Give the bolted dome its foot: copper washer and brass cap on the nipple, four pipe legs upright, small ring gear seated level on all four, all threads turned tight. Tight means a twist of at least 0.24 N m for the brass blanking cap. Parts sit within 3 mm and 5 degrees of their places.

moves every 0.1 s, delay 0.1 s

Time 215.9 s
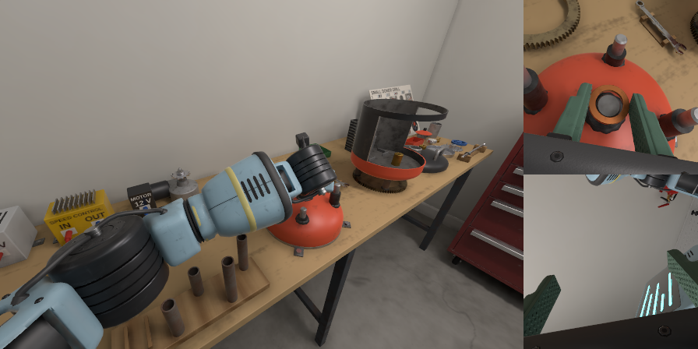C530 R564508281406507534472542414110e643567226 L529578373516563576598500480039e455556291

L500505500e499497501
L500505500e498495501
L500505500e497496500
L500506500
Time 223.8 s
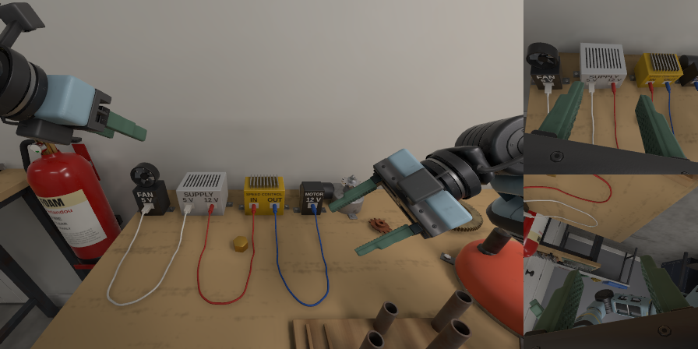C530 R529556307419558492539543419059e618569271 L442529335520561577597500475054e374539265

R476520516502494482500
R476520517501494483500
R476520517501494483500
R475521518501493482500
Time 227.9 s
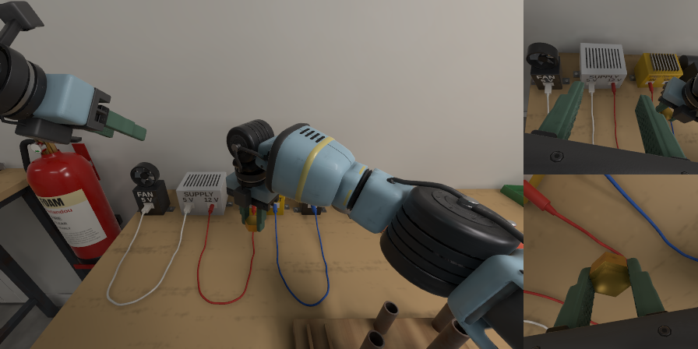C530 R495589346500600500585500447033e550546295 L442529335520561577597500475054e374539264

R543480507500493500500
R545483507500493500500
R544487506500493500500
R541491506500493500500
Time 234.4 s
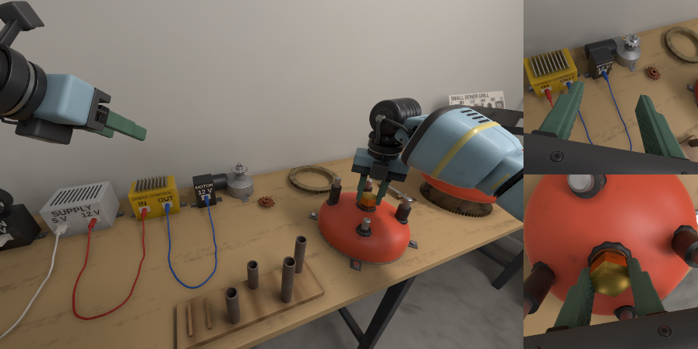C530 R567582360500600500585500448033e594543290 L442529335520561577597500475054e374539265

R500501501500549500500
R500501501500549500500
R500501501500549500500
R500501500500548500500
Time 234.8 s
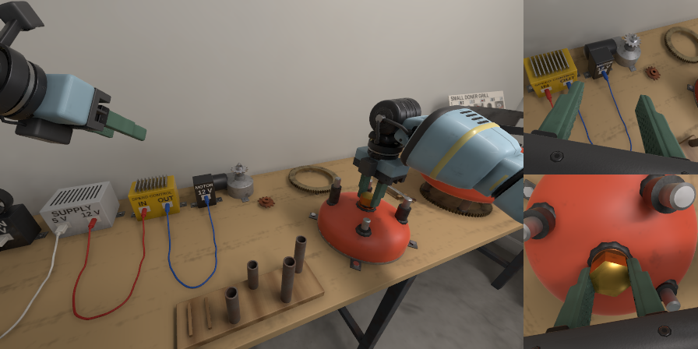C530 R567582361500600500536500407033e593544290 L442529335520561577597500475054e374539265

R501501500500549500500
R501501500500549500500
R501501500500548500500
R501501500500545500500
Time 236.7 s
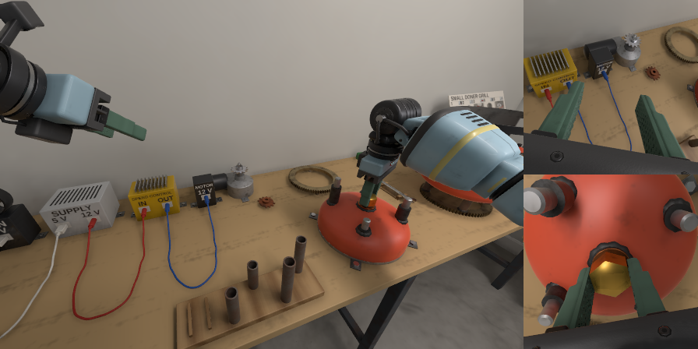C530 R567583361500600500427500432042e593545290 L442529335520561577597500475054e374539265

hold
hold
R500500500500485500500e500495501
R500501500500464500500
R500501500500451500500
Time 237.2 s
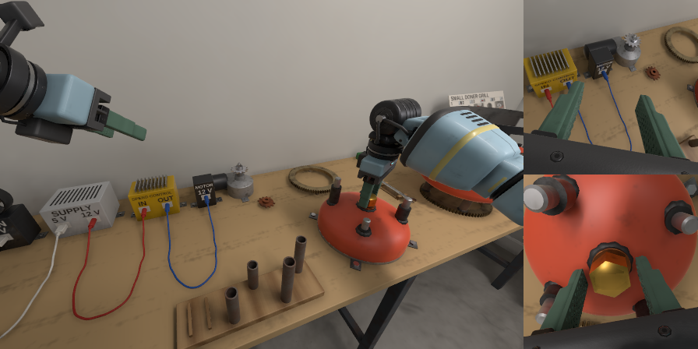C530 R567583361500600500429500429050e593544290 L442529335520561577597500475054e374539265

R500501500500448500500
R500500500500447500500
R500500499500447500500
R500500500500447500500
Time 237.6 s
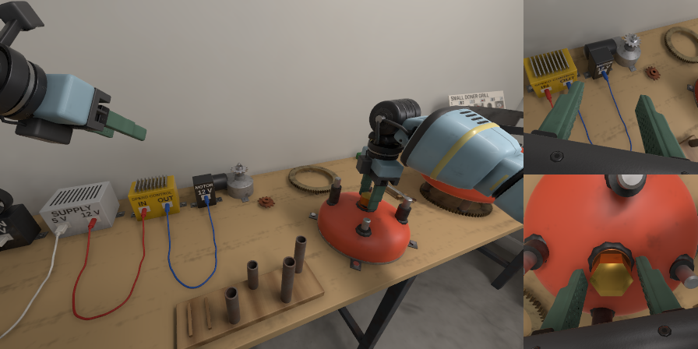C530 R567583361500600500505500400050e593543290 L442529335520561577597500475054e374539265

R500500500500447500500
R499500500500447500500
R500500500500448500500
R500500500500448500500
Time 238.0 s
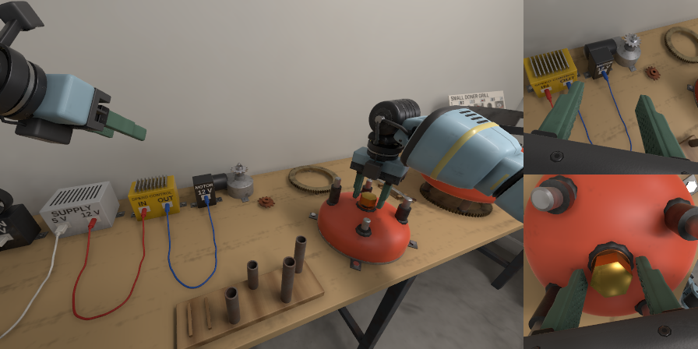C530 R567583360500600500576500435050e593543290 L442529335520561577597500475054e374539265

R500500500500447500500
R500500500500447501500
R500500500500447501500
R500500500501447500500
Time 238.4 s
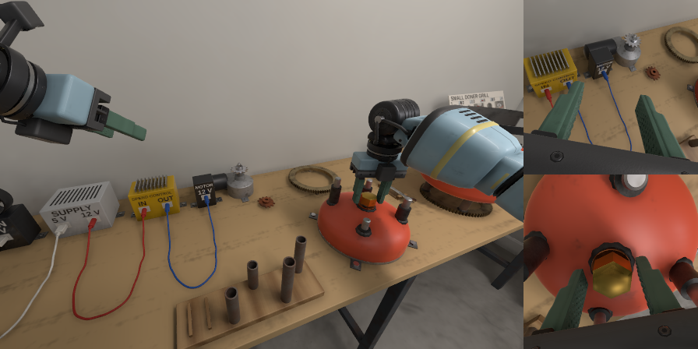C530 R567583360500600500600500499050e594543290 L442529335520561577597500475054e374539265

R500500500501448500500
R500500500500448500500
R500500500500447500500
R500500500500447500500
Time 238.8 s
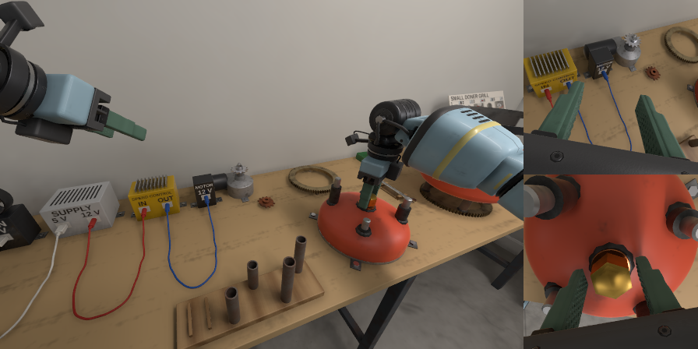C530 R567583360500600500563500578050e594542290 L442529335520561577597500475054e374539265

R500500500500447500500
R500500500500447500500
R500500500500447500500
R500500500500448500500
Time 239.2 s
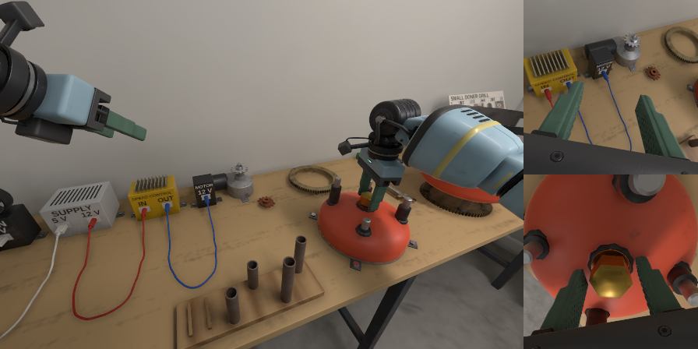C530 R567583360500600500486499599050e594542289 L442529335520561577597500475054e374539265

R500500500500447500500
R500500500500447500500
R500500500500447500500
R500500500500461500500
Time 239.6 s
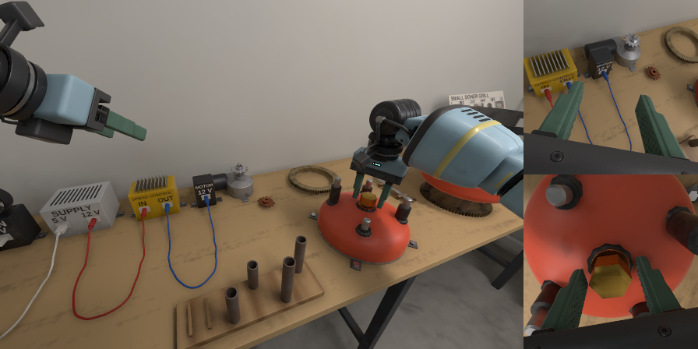C530 R567583360500600500426499567050e594542289 L442529335520561577597500475054e374539265

R500500500500483500500
hold
R500500500500500500460
R500500500500500500460
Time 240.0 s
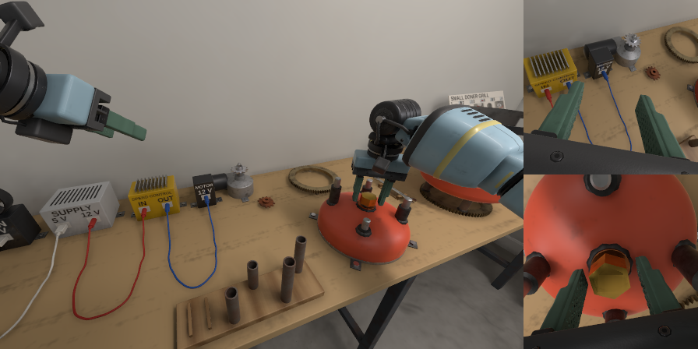C530 R567583360500600500404499527050e594542289 L442529335520561577597500475054e374539265

R500500500500500500460
R499500500500500500466
hold
R499500500500514500500
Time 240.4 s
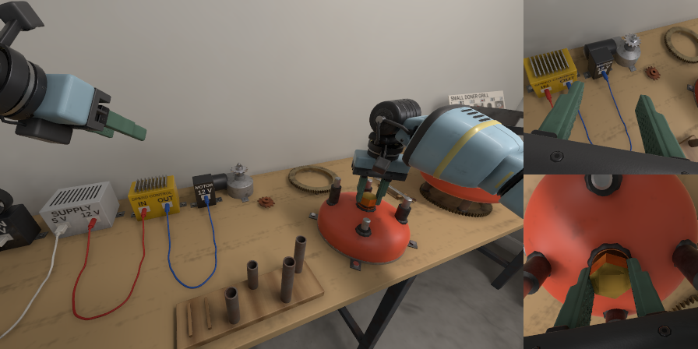C530 R567583360500600500404500527033e594542289 L442529335520561577597500475054e374539265

R499500500500536500500
R499500500500549500500
R499500500500553500500
R500500500500553500500
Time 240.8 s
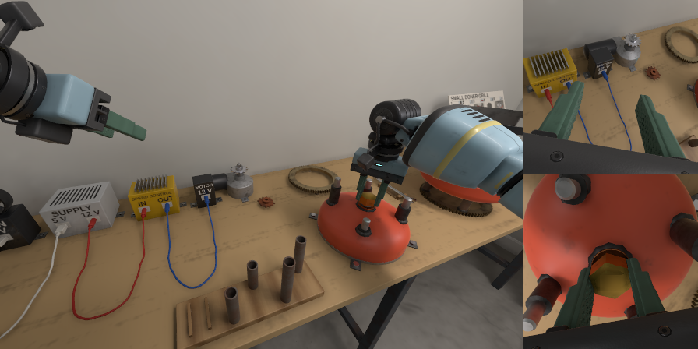C530 R567583360500600500426500567033e594542289 L442529335520561577597500475054e374539265

R500500500500553500500e500498500
R499500500500553500500
R499500500500553500500
R499500500499552500500
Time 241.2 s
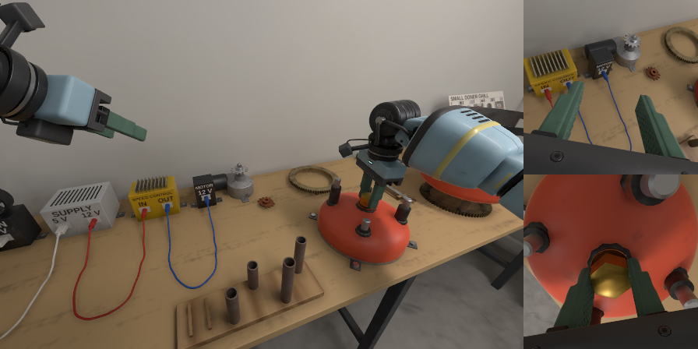C530 R567584361500600500497500600033e594542289 L442529335520561577597500475054e374539265

R500500500500553500500
R500500500500553500500
R500500500499553500500
R499500500500552500500
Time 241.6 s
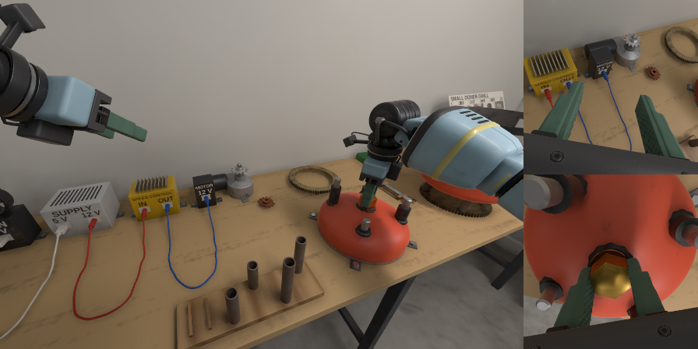C530 R567583361500600500563500578033e594543290 L442529335520561577597500475054e374539264

R499500500500553500500
R499500500500553500500
R499500500500553500500
R499500500500553500500
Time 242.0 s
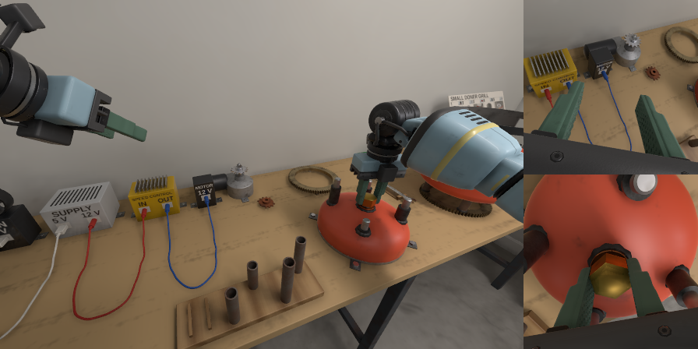C530 R567584361500600500600500499033e594543290 L442529335520561577597500475054e374539264

R499500500500553500500
R499500500500553500500e500499500
R499500500500553500500
R499500500500553500500
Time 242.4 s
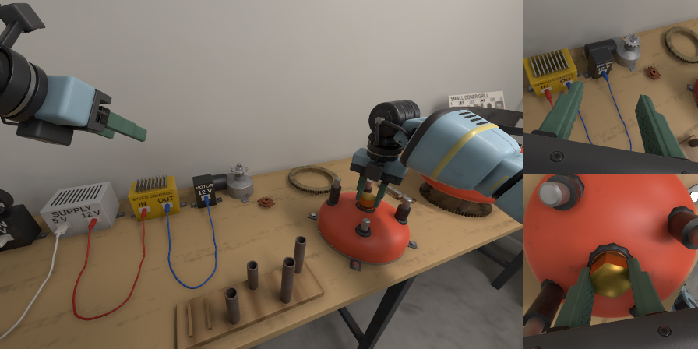C530 R567583361500600500568500427033e594543290 L442529335520561577597500475054e374539265

R499500500500553500500
R499500500500552500500
R499500500500553500500
R499500500500553500500
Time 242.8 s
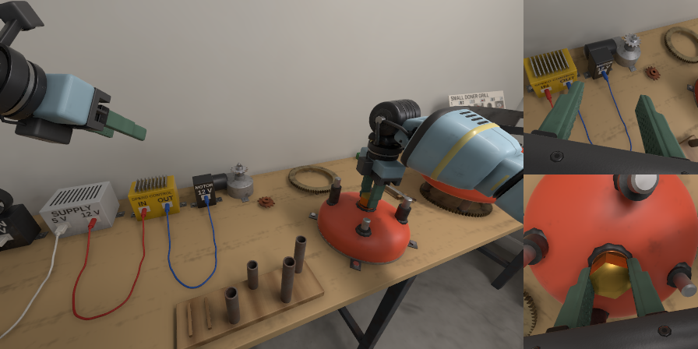C530 R567583360500600500494500400033e594543290 L442529335520561577597500475054e374539265

R499500500500552500500
R499500500500539500500
R499500500500517500500
hold
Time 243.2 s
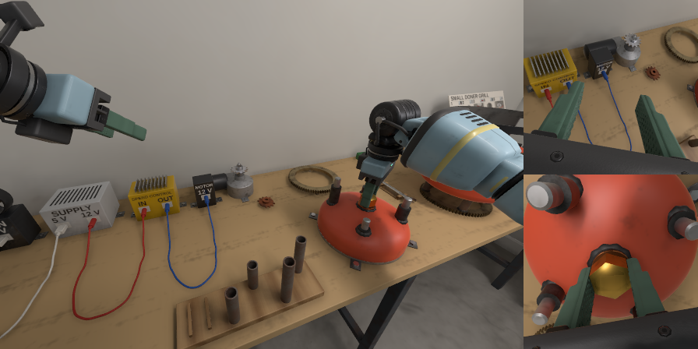C530 R567583360500600500430500429033e594544290 L442529335520561577597500475054e374539265

R499500500500500500500
R499500500500500500517
hold
hold
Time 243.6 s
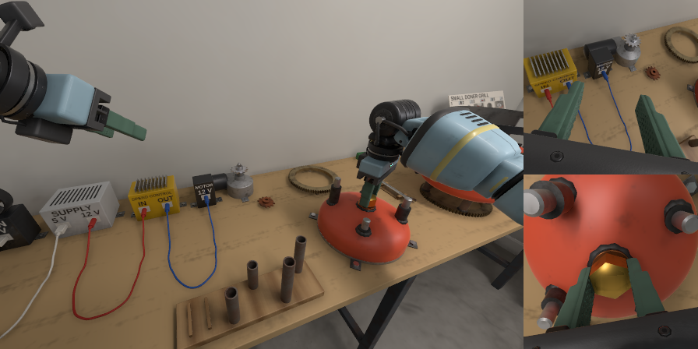C530 R567583360500600500427500432034e594544290 L442529335520561577597500475054e374539265

hold
hold
R500500500500486500500
R500500500500464500500
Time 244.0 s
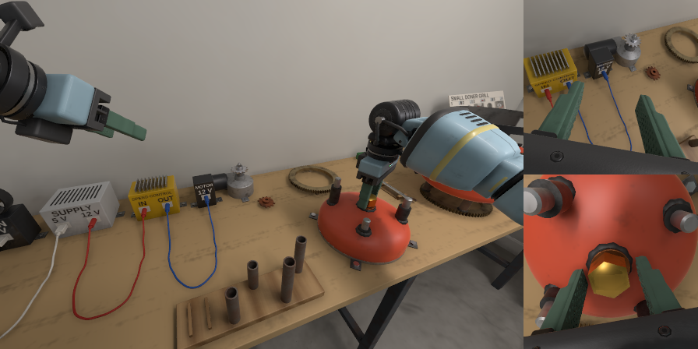C530 R567583360500600500427500432050e594544290 L442529335520561577597500475054e374539265

R500500500500451500500
R501500500500448500500
R501500500500448500500
R500500500500447500500
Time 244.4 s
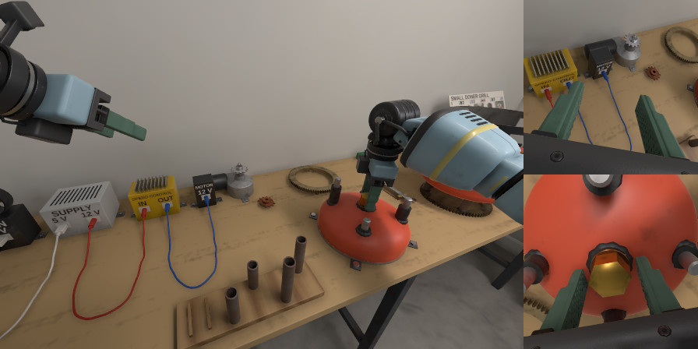C530 R567583360500600500484500401050e594544290 L442529335520561577597500475054e374539265

R500500500500447500500
R500500500500447500500
R500500500500447500500
R500500501500447501500
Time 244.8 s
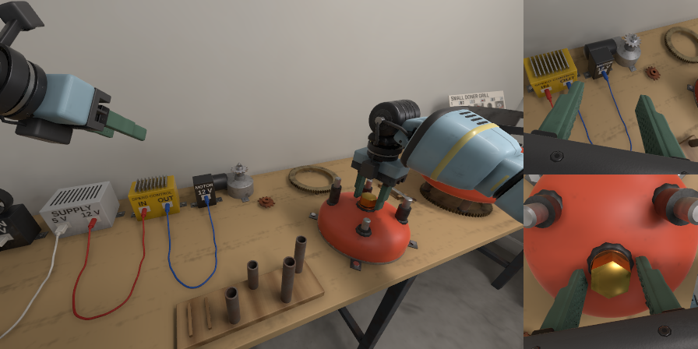C530 R567583360500600500552500415050e594543290 L442529335520561577597500475054e374539265

R500500501500447501500
R500500500500448500500
R500499500501447500500
R500499500501447500500
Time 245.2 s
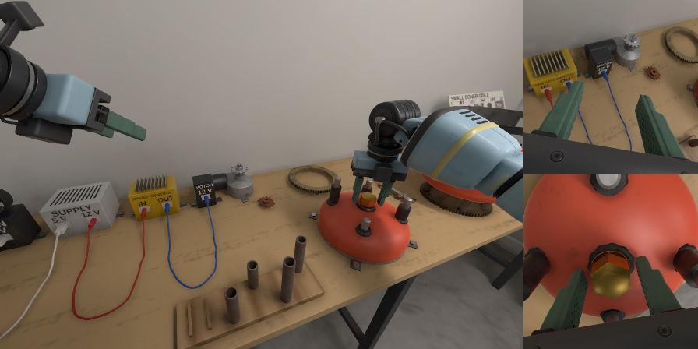C530 R567583360500600500598500478050e594543290 L442529335520561577597500475054e374539265

R500500500500448500500
R500500500500447500500
R500500500500447500500
R500500500500448500500
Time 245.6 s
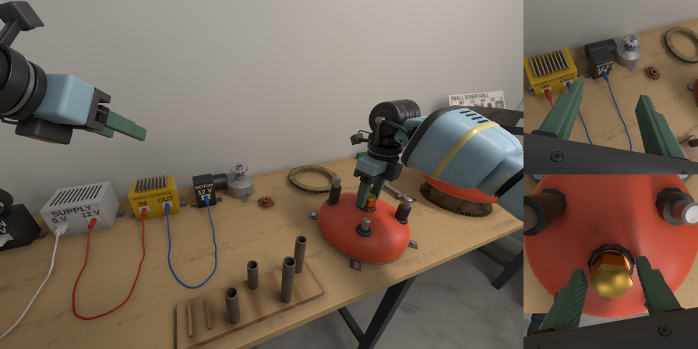C530 R567583360500600500583500555050e594543290 L442529335520561577597500475054e374539265

R500500500500448500500
R500500500500447500500
R500501500500447500500
R500501500500448500500
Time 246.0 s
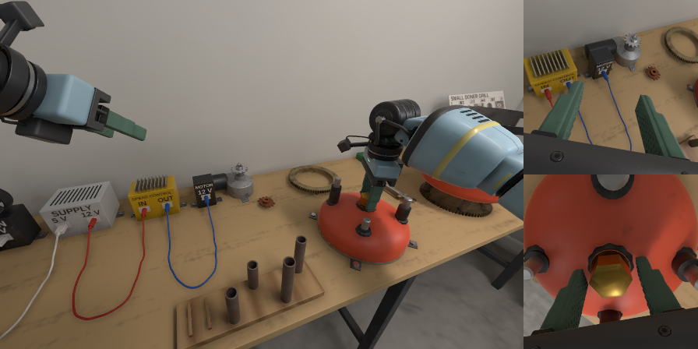C530 R567583361500600500518500598050e594542290 L442529335520561577597500475054e374539265

R500500500500448500500
R500499500500447500500
R500500500500447500500
R500500500500448500500
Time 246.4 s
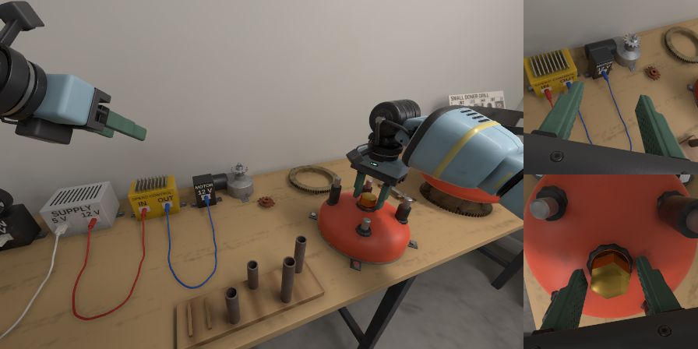C530 R567583361500600500433500575050e594542289 L442529335520561577597500475054e374539265

R500500500500462500500
R500500500500483500500
hold
R500500500500500500460
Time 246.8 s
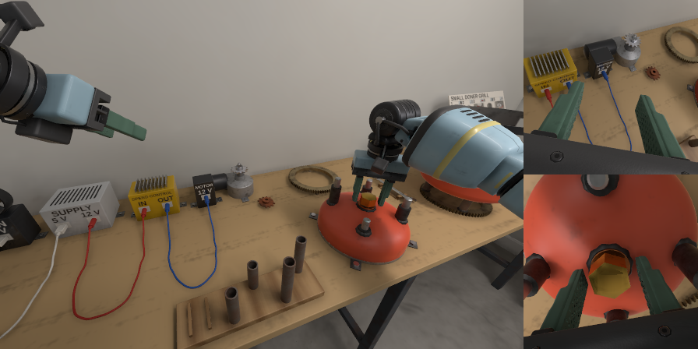C530 R567583360500600500404500529050e594542290 L442529335520561577597500475054e374539265

R500500500500500500460
R500500500500500500460
R500500500500500500465
R499500500500501500500
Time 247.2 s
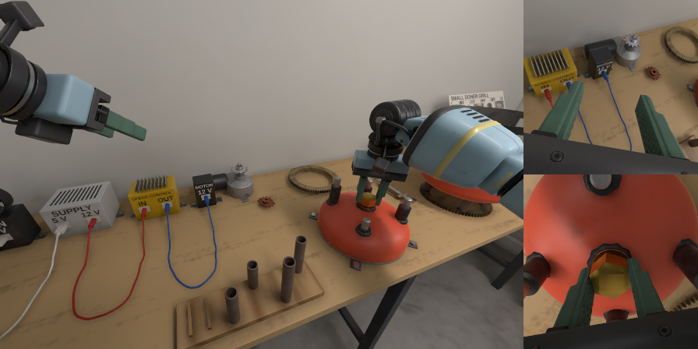C530 R567583360500600500404500528034e594542289 L442529335520561577597500475054e374539265

R499500500500514500500
R499500500500535500500
R499500500500549500500
R499500500500552500500
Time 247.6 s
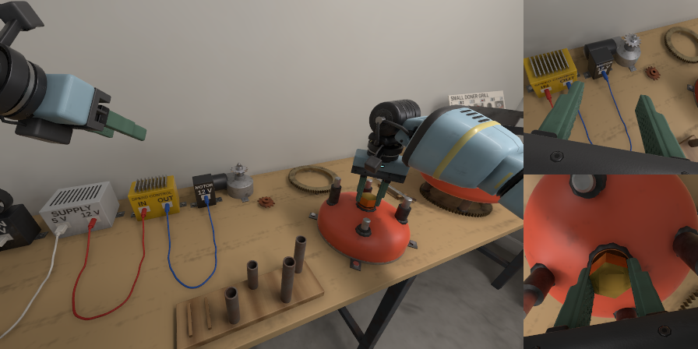C530 R567583360500600500414500552034e594542290 L442529335520561577597500475054e374539265

R499500500500552500500
R499500500500553500500e500497500
R499500500500553500500
R499500500500553500500
